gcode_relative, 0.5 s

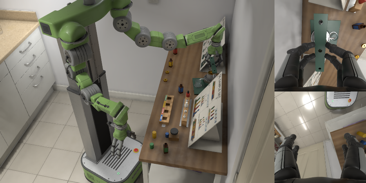R 414 -319 172, 0 0 -100, 0 100 0, 126, tips 18 -74 147, 18 74 147, -18 74 147, -18 -74 147. L 560 536 204, 0 0 -100, -87 -48 0, 24, tips 18 20 147, 18 -21 146, -18 -20 146, -18 20 146. Base. Camera 1034 -1022 1350, -44 61 -66, 84 54 -6

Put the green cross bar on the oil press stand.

T1 G91 G1 X-0.4 Y0.2 Z0.2
T2 G91 G1 X-0.7 Y0.2 Z-4.0 A0.0 B0.0 C0.0 S9.9
